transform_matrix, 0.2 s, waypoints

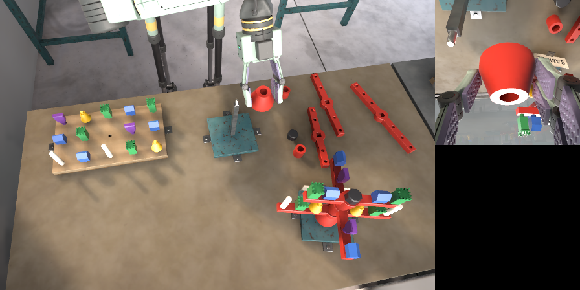R 727 150 213, 50 10 -86, -10 99 6, 56. Camera 1126 -23 776, -45 8 -89, 13 99 2
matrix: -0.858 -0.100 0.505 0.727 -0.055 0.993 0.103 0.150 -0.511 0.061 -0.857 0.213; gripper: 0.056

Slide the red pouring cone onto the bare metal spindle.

matrix: -0.863 -0.065 0.502 0.714 -0.029 0.996 0.079 0.106 -0.505 0.053 -0.861 0.219; gripper: 0.047
